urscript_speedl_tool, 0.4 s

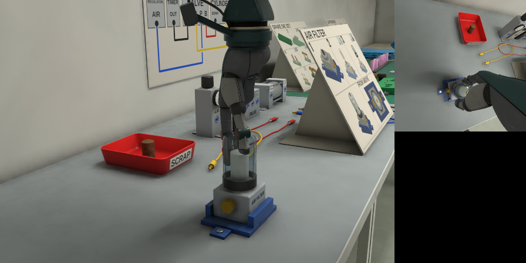R 56 173 535, 6 80 -59, -10 60 80, 56, tips 12 48 123, 24 116 119, 4 121 123. Camera 297, -1 27 96, 100 3 0

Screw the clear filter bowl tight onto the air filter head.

speedl(in_tool([0.052, 0.021, -0.016, -0.01, 1.31, 1.70]), a=5)
rq_move(147)
set_thumb([0.000, 0.000, 0.000])
set_index([0.000, 0.000, 0.000])
set_middle([0.000, 0.000, 0.000])
